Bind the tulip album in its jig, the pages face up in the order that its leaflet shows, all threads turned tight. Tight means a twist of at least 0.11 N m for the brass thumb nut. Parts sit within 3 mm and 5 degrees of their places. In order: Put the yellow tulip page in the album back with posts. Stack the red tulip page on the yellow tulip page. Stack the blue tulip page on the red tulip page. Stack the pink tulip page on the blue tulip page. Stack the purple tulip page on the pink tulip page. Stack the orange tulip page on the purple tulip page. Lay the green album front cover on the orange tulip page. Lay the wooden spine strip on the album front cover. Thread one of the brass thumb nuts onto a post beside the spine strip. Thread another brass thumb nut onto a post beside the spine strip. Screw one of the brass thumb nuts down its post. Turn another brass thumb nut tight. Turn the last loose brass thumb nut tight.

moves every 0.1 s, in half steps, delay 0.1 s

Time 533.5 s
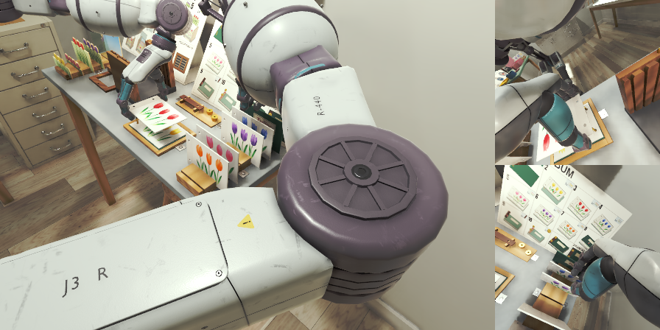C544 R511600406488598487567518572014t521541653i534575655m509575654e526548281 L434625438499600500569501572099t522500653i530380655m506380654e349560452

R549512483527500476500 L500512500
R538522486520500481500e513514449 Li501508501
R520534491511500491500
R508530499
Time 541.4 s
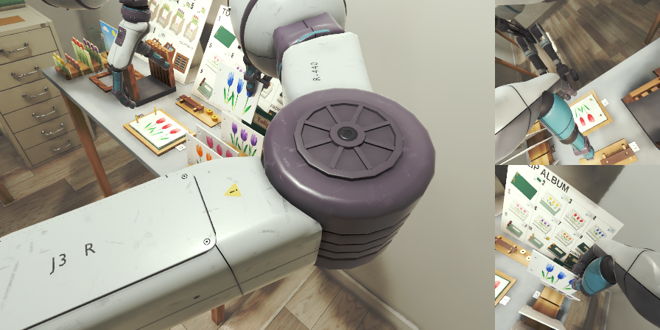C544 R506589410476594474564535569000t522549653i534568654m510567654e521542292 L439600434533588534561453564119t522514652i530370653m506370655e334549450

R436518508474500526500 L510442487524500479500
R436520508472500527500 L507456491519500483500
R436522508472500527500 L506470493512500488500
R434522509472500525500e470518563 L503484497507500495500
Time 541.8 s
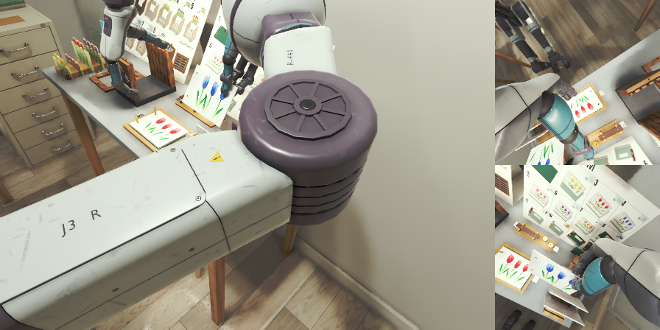C544 R491593411459580457554560559000t522549653i534568654m510567654e516546305 L441590432544577546553437556119t522514652i530370653m506370655e331546449

R433524511472500525500i498494498m499492496e468522562
R435522521478500520500e466518558
R440518532488500512500e466518558
R451512534493500505500e470512546
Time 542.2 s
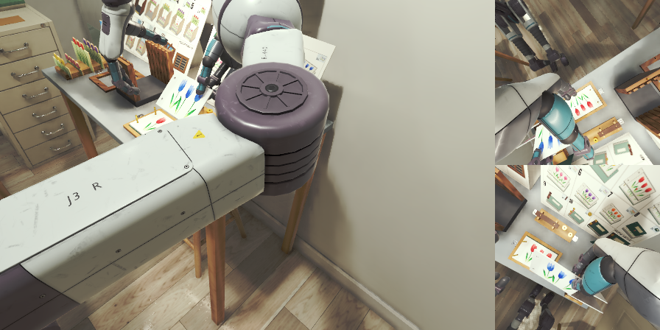C544 R477596415448566445545575548000t522549653i533568654m509567654e509550318 L441589432544577547553436555119t522514652i530370653m506370655e331546449

R462510529e476508534
R478504520e484502520
Re495500504
hold
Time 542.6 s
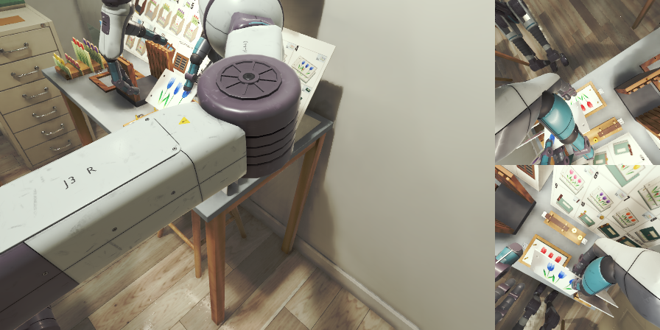C544 R471598419448565444544576547000t522549653i533568654m509567654e505551323 L441589432544577547553436555119t522514652i530370653m506370655e331546449

hold
hold
hold
hold
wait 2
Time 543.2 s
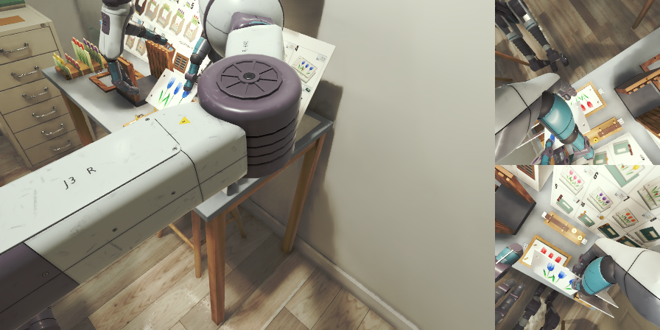C544 R472598419448565445544576547000t522549653i533568654m509567654e505551323 L441589432544577547553436555119t522514652i530370653m506370655e331546449

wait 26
Rm499494498
hold
hold
hold
hold
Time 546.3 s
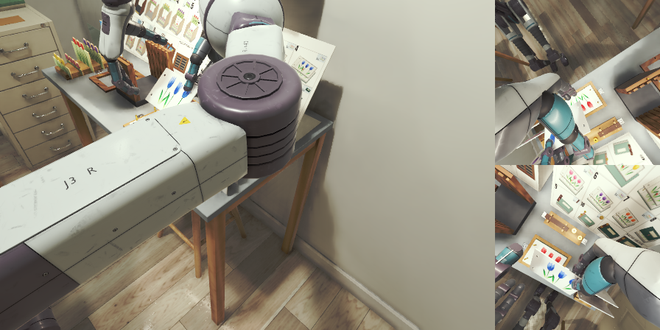C544 R472598419448565445544576547000t522549653i533568654m509567654e505551323 L441589432544577547553436555119t522514652i530370653m506370655e331546449

hold
hold
hold
hold
hold
hold
hold
hold
hold
Rt501514495m499493497
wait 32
Rt500514495m499493496
hold
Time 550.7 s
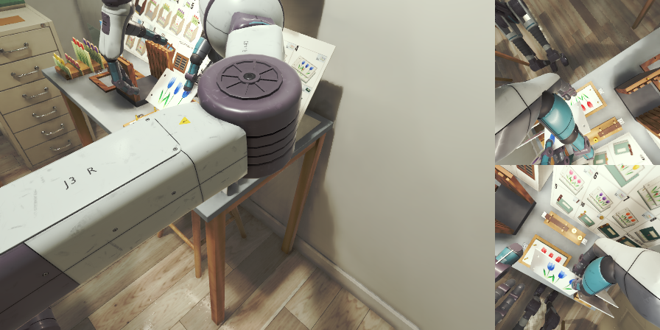C544 R472598419448565445544576547000t521549653i533568654m509567654e505551323 L441589432544577547553436555119t522514652i530370653m506370655e331546449

hold
hold
L508518494497504497500
L516536487494506496500
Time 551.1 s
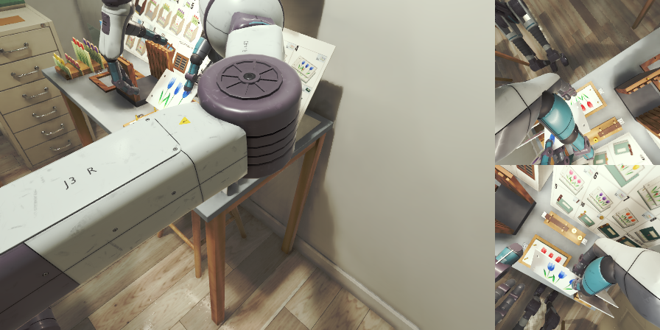C544 R472598419448565445544576547000t521549653i533568655m508567654e505551323 L442591431545577545554436555119t522514652i530370653m506370655e331546449

L519544488492504497500e503510503
L520542491492504497500e503510503
L517534499
L513528505
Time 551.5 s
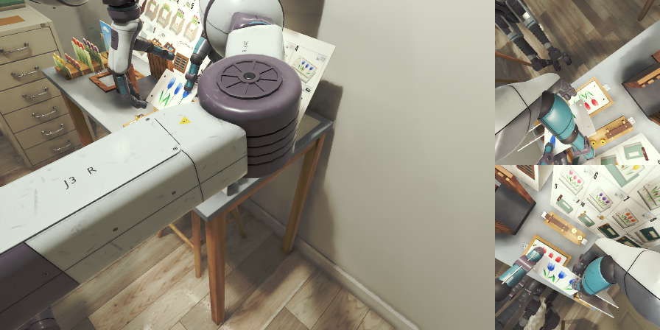C544 R472598419448565445544576547000t521549653i533568655m508567654e505551323 L446600429548578540554438557119t522514652i530370653m506370655e333549450

L513522510
L513520510
hold
L503502501
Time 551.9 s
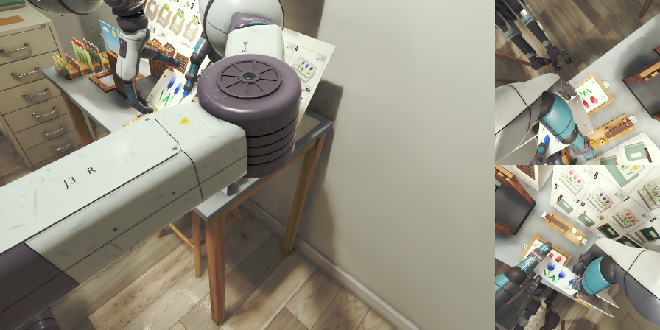C544 R472598419448565445544576547000t521549653i533568655m508567654e505551323 L448604431548578540554438557119t522514652i530370653m506370655e335551450

Lt500494501i500504501m500502500
Lt500490501i500508501m500505500
Lt499488501i500510501m500509500
Lt499493500i500510500m500510500
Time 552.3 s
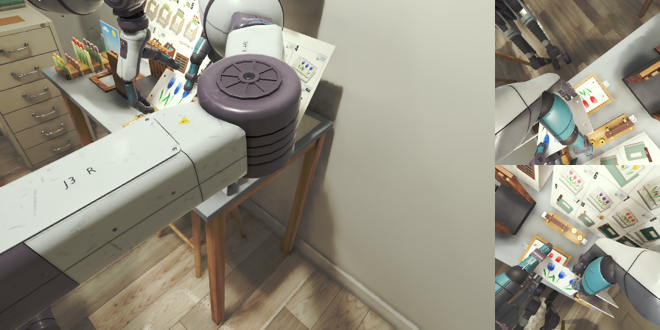C544 R472598419448565445544576547000t521549653i533568654m508567654e505551323 L448603431548578540554438557108t522504653i530378655m506375654e335551450

Lt500494500i500499500m500511500
Lt500497500i500501500m500499500
Lt500492501i499504501m500499500
Lt500488501i499508501m500501500
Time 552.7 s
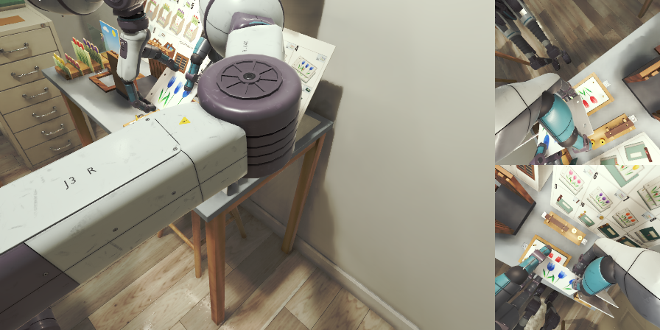C544 R472598419448565445544576547000t521549653i533568654m508567654e505551323 L448603431548578540554438557102t521501653i530379655m506378654e335551450

Lt500487501i499508501m500504500
Lt500487501i500510501m500506500
Lt500487501
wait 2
Rt500507498i500497499m500497499
Rt499500500i500499500m500499500
Rt500499500i500501500m500501500
hold
Rt500500499i500501500m500501500
Rt500499500i500502500m500501500
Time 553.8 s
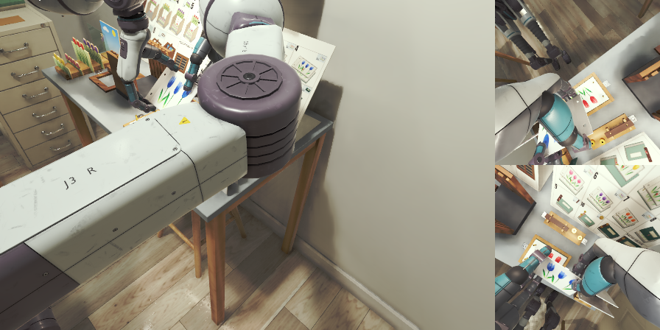C544 R472598419448565445544576547002t521547653i534570655m509568654e505551323 L448603431548578540554438557100t521500653i530380654m506379654e335551450

Rt500495500i500506500m500505500
Rt500493500i500506500m500507500
Rt500495500i500504500m500505500
Ri500501500
hold
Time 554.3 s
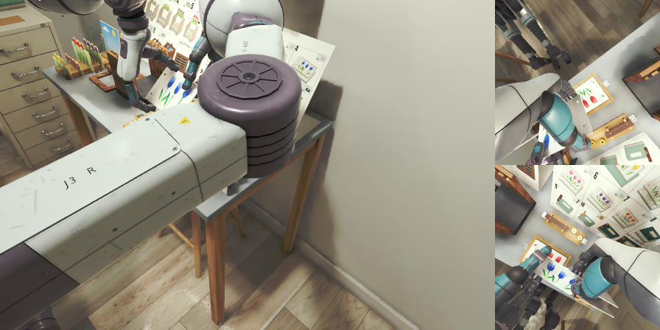C544 R472598419448565445544576547014t521541653i534575655m509575654e505551323 L448603431548578540554438557100t521500653i530380654m506379654e335551450

hold
L490508498
L475520491
R508498492 L466528491497500503500
R524496481 L463532496491500510500
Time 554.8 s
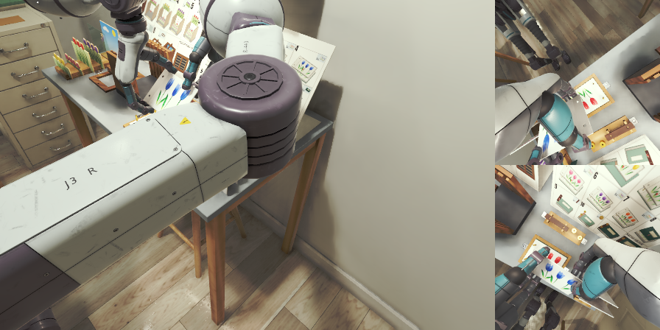C544 R472598419448565445544576547014t521541653i534575655m509575654e506551322 L445606430548578540554438557100t521500653i530380654m506379654e331553450

R540494467504500498500 L473532503486500517500
R549496457507500495500 L485526511481500521500
R547498452512500488500e543488432 L494520516480498524500e528496505
R536500452520500481500e545482418 L494520518481498526500
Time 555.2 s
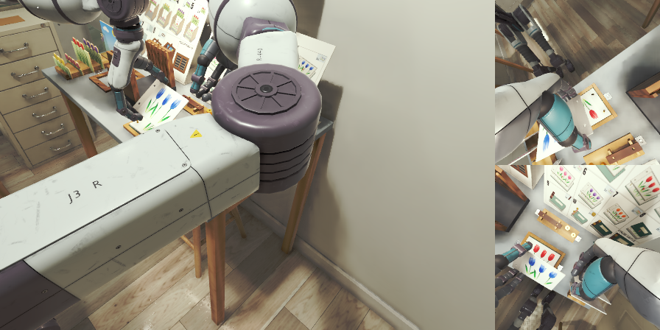C544 R481597412450569447547573550014t521541653i534575655m509575654e513550311 L439613431537588531561452563100t521500653i530381654m506379654e333554450

R525500452525500476500e544480409 L493518518481500526500
R521500452527500476500 L491520519479500527500
R521502452527500476500 L493522518481498526500
R521506452527500476500 L494524518481498526500
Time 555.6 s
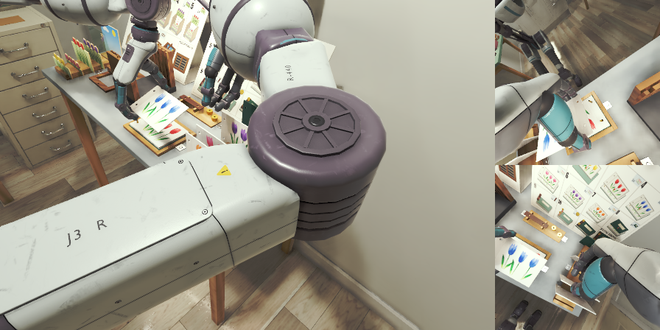C544 R487598402464585462558553562014t521541653i534575655m509575654e522547292 L437617434519597516568476569100t521500653i530381654m506379654e341555451

R521504452527500476500 L496522517480500524500t502486501
R520504450527500476500e523490412 L494522518482500523500
R520506450527500476500 L495524513488500518500
R520506450527500476500 L497528508493498509500
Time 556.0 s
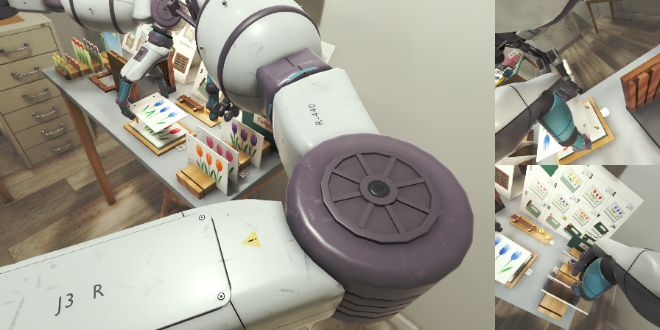C544 R492600392481596480565527571014t521541653i534575655m509575654e527545273 L435622437501600501570498572100t522500653i530381654m506380654e348559452

R521508452527500476500 L499524503497498503500
R520512455525502476500
R513522464518500481500 L500502500
R507532480509500492500
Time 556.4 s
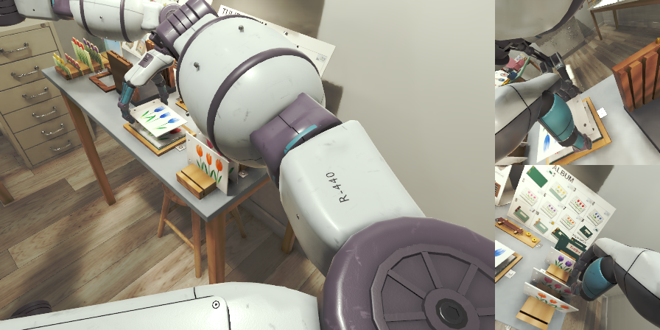C544 R497602383499600500568501573014t521541653i534575655m509575654e530549257 L434626438498600499569502572100t522500653i530381654m506380654e349561452

R504530494503500497500e503514488 Lt499486501
R502518499e500500496 Le500496500
R500504500500500500500
hold
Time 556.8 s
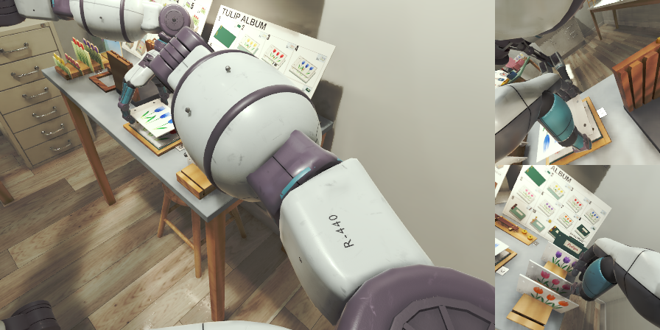C544 R498607381502600502568497574014t521541653i534575655m509575654e531550255 L434626438499600499569502572100t521500653i530381654m506380654e349560452

hold
hold
R502514504496500502500 L498506501499500498500
R500528504494500502500 L498510501497498497500
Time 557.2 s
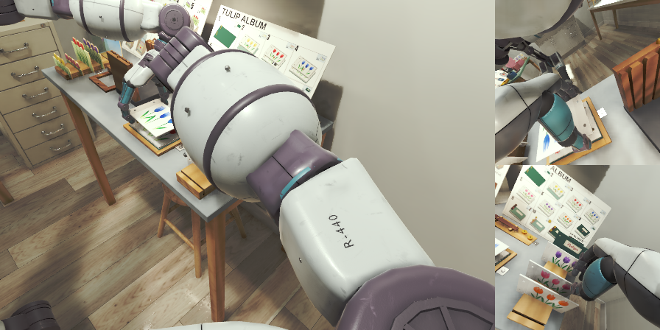C544 R498607381501600502568497573014t521541653i534575655m509575654e531551256 L434626438499600499569501572100t521500653i530381654m506380654e349561452

R499532503 L498512501496496495500
R500530500 L498510501
R499528498 L497504499
R499524498 L499500498499500498500
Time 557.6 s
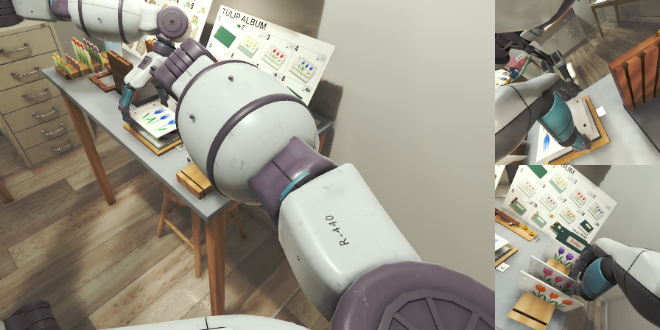C544 R498613382500600500568500573014t521541653i534575655m509575654e531555257 L434629438501600497568501573100t521500653i530381654m506380654e347562452

R500514500
hold
hold
R500500500t500502500i500498500m500499500
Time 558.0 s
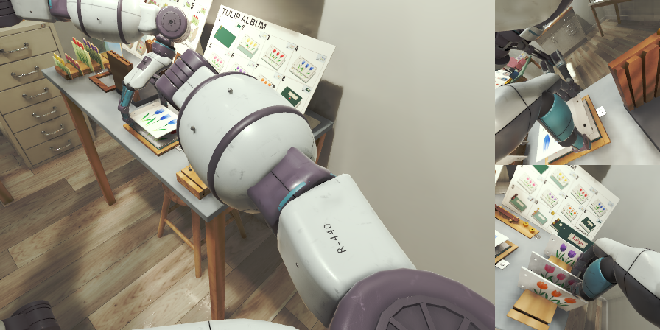C544 R498616382500600500568499573014t521541653i534575655m509575654e531556257 L434629438502600497568501573100t521500653i530381654m506380654e347562452

Rt500506500i500495500m500495500
Ri500495500
Rt500505500i500495500m500495500
Rt500505500i500495500m500495500
Rt500505500i500495500m500495500
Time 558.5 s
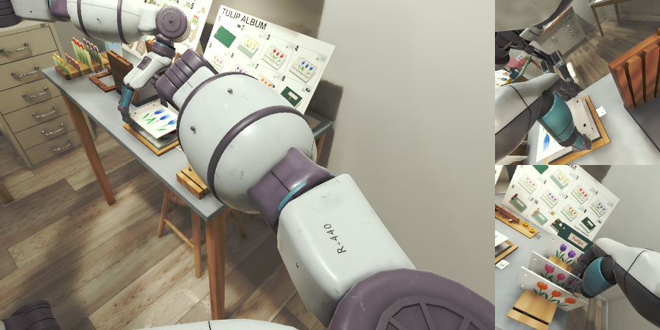C544 R498616382500600500568499573003t521547653i534570655m509569655e531556257 L434629438502600497568501573100t521500653i530381654m506380654e347562452

Rt500501500i500499500m501500500
Rt501507497i499498498m500498498
Rt502512495i499495497m500496497
Rt502515494i498493497m499493496
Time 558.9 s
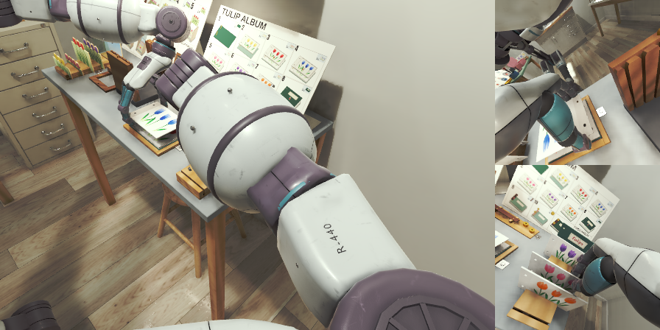C544 R498616382500600500568499573000t521548653i534568654m509568654e531556257 L434629438502600497568501573100t521500653i530381654m506380654e347562452

hold
hold
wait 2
L500502500
L500506500
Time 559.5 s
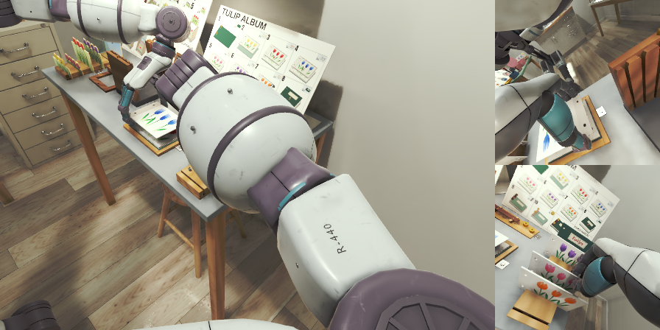C544 R498616382500600500568499573000t521549652i533568654m509568654e531556257 L434629438502600497568501573100t521500653i530381654m506380654e347562452

L500510500
L500512500
L500512500
L500512500
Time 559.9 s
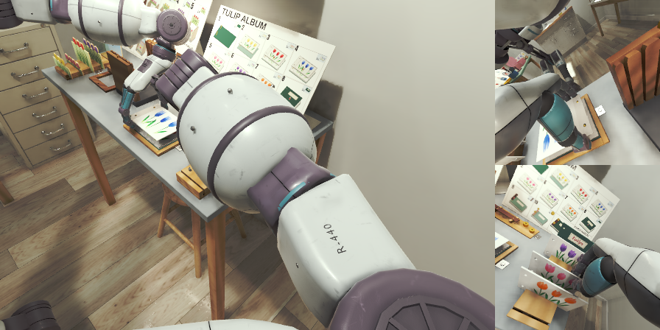C544 R498616382500600500568499573000t521549652i533568654m509568654e531556257 L434631438502600497568501573100t521500653i530381654m506380654e347563452

L500512500
L500510500t501491501i500506501m500503500e500498500
Lt500498500i500501500m500501500e500496500
Lt500501500i500499500m500499500
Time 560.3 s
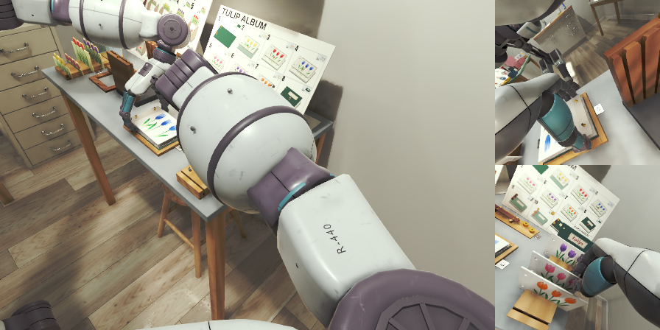C544 R498616382500600500568499573000t521549652i533568654m509568654e531556257 L434633438502600497568501573101t521501653i530380654m506379654e347563452

hold
Li500499500m500499500
Lt500501500i500499500m500499500
Lt500503500i500496500m500496500
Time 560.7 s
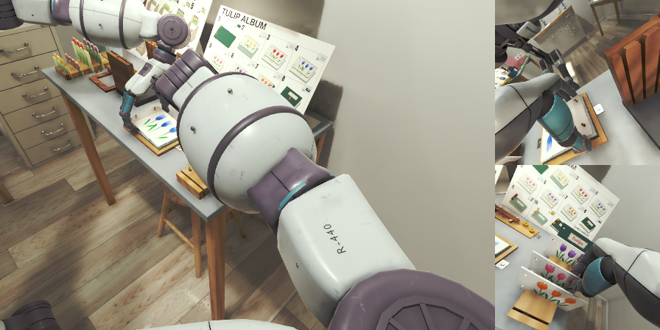C544 R498616382500600500568499573000t521549652i533568654m509568654e531556257 L434633438502600497568501573104t521502653i530379654m506378654e347563452

Lt500508500i500495500m500493500
Lm500495500
Lt500504500i500500501m500498500
Lm500502500
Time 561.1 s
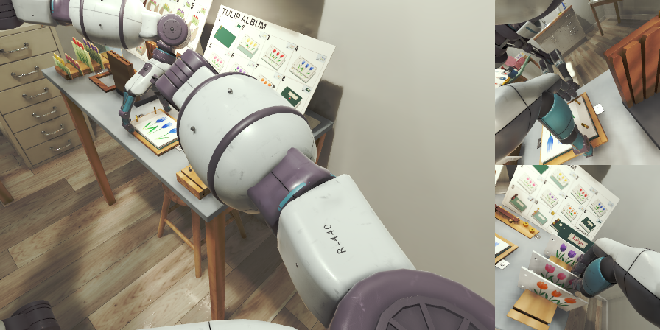C544 R498616382500600500568499573000t521549652i533568654m509568654e531556257 L434633438502600497568501573117t521510653i530373654m506372654e347563452

Lt500499500
Lm500502500
hold
hold
R500478500e499484498 L500478500t500502500i500498499m500498500
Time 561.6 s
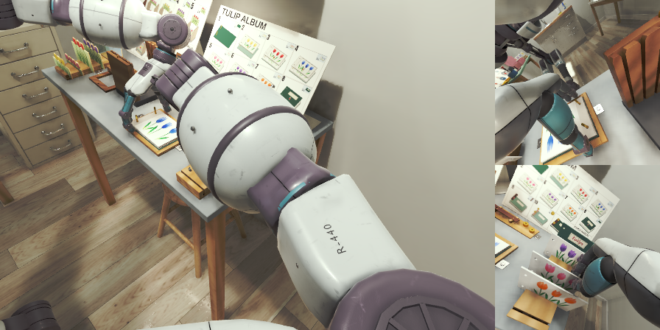C544 R498616382500600500568499573000t521549652i533568654m509568654e531556257 L434633438502600497568501573115t521509653i530375655m506374654e347563452

R500456500e497472497 L502452499502500499500t500505499i500495498m500495500e496482500
R498442501499500503500e496466500 L502434495509500492500m500496500e484470498
R496436506497500503500e494464507 L506428489519500483500i500494498e471462497
R491426515491500508500e491456530 L507434486524500479500e469466498
